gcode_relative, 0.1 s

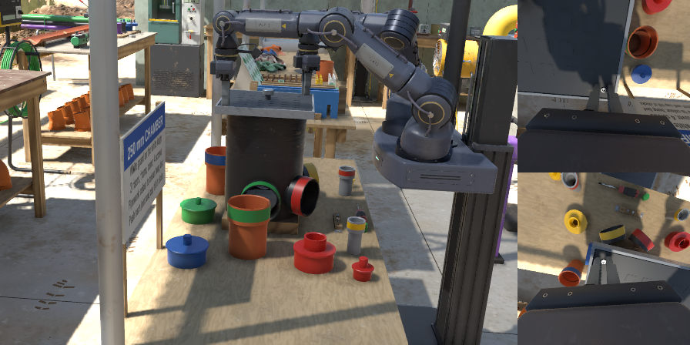R 406 -118 1072, 0 0 -100, -31 95 0, 9. L 646 114 1071, 0 0 -100, 1 100 0, 13. Base. Camera 467 1897 1420, 4 -95 -30, -100 -5 4

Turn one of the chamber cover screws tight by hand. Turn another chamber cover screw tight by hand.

T1 G91 G1 X0.0 Y0.0 Z0.0 A0.0 B0.0 C0.0 S23.9
T2 G91 G1 X0.0 Y0.0 Z0.0 A0.0 B0.0 C0.0 S24.3
